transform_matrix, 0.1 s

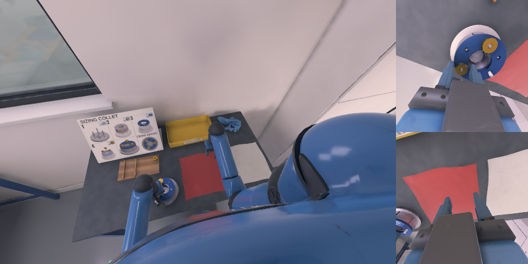R 430 -259 117, 0 1 -100, -15 -99 -1, 54. L 331 102 79, 1 -1 -100, 14 -99 2, 39. Base. Camera 97 -28 876, 54 -22 -81, -38 -92 0
right matrix: 0.988 -0.152 0.005 0.430 -0.152 -0.988 0.005 -0.259 0.004 -0.006 -1.000 0.117; gripper: 0.054
left matrix: 0.989 0.144 0.011 0.331 0.145 -0.989 -0.015 0.102 0.009 0.016 -1.000 0.079; gripper: 0.039
base: 0.000 0.000 0.000

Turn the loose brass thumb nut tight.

left matrix: 0.990 0.143 0.011 0.331 0.143 -0.990 -0.015 0.102 0.009 0.017 -1.000 0.080; gripper: 0.035
